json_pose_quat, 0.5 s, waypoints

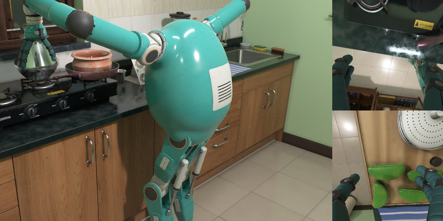R 204 -641 93, -1 1 -100, 99 -14 -1, 109, tips 0 -64 145, 12 62 147, -12 62 147. L 352 509 298, 0 0 -100, 0 -100 0, 126, tips 0 75 145, 12 -74 147, -12 -74 147. Base. Camera -912 1399 661, 54 -76 -36, -81 -59 3
{"right": {"position": [0.204, -0.641, 0.093], "rotation": [0.006, -0.754, -0.657, 0.000], "gripper": 0.109, "thumb": [0.000, -0.064, 0.145], "index": [0.012, 0.062, 0.147], "middle": [-0.012, 0.062, 0.147]}, "left": {"position": [0.352, 0.509, 0.298], "rotation": [0.001, 1.000, -0.001, 0.002], "gripper": 0.126, "thumb": [0.000, 0.075, 0.145], "index": [0.012, -0.074, 0.147], "middle": [-0.012, -0.074, 0.147]}, "base": [0.000, 0.000, 0.000]}

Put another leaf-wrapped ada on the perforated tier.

{"right": {"position": [0.198, -0.653, 0.057], "rotation": [0.004, -0.753, -0.658, 0.001], "thumb": [0.000, -0.063, 0.146]}, "left": {"position": [0.353, 0.509, 0.298]}}
